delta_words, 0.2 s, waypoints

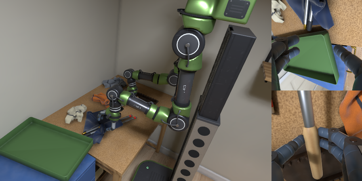R 52 854 1213, -13 99 10, -73 -16 67, 19, tips 0 -27 144, 12 9 146, -12 9 147. L -91 745 800, -42 88 24, 64 47 -61, 59, tips 0 39 145, 12 -38 147, -12 -38 147. Base. Camera 939, 7 52 85, 99 -13 0

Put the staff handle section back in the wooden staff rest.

R right 10 up 4 away 43 tipaway 2 ccw 4 tipleft 2 close 15t500520494i500484492m500482492 L right 0 open 1i500499500m500500500 B500500500
